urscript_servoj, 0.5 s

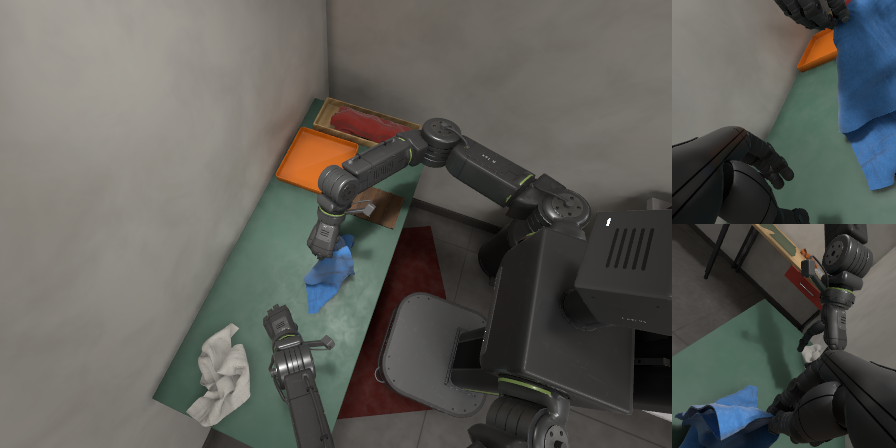R joints 81 29 -74 90 101 -71 -31, 499 -21 986, 0 0 -100, 2 100 0, 0, tips 11 35 105, 18 42 106, 3 41 107, -11 38 103, -23 40 92. L joints 117 49 -135 106 91 -22 15, 535 165 929, 6 -4 -100, -76 65 -7, 27, tips 13 -19 105, 17 -59 106, 4 -59 105, -10 -59 102, -23 -61 92. Torso joints 675. Base. Camera 383 213 1783, 15 -36 -92, -93 -36 -1
servoj([1.4116, 0.5062, -1.2871, 1.5718, 1.7563, -1.2339, -0.5409]) # right
rq_move(255) # right
set_thumb([0.011, 0.035, 0.105]) # right
set_index([0.018, 0.042, 0.106]) # right
set_middle([0.003, 0.041, 0.107]) # right
set_ring([-0.011, 0.038, 0.103]) # right
set_little([-0.023, 0.040, 0.092]) # right
servoj([2.0416, 0.8609, -2.3602, 1.8552, 1.5801, -0.3910, 0.2699]) # left
rq_move(169) # left
set_thumb([0.013, -0.019, 0.105]) # left
set_index([0.017, -0.059, 0.106]) # left
set_middle([0.004, -0.059, 0.105]) # left
set_ring([-0.010, -0.059, 0.102]) # left
set_little([-0.023, -0.061, 0.092]) # left
set_torso([0.675])
set_base([0.000, 0.000, 0.0000])

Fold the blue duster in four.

servoj([1.3943, 0.5271, -1.2853, 1.5702, 1.7548, -1.2239, -0.5729]) # right
set_thumb([0.019, 0.074, 0.080]) # right
set_index([0.015, 0.020, 0.094]) # right
set_middle([0.005, 0.027, 0.098]) # right
servoj([1.8189, 0.7955, -2.1789, 1.8261, 1.6161, -0.4364, 0.0680]) # left
rq_move(170) # left
set_thumb([0.012, -0.020, 0.105]) # left
set_middle([0.004, -0.060, 0.106]) # left
set_base([0.000, 0.000, 0.0002])
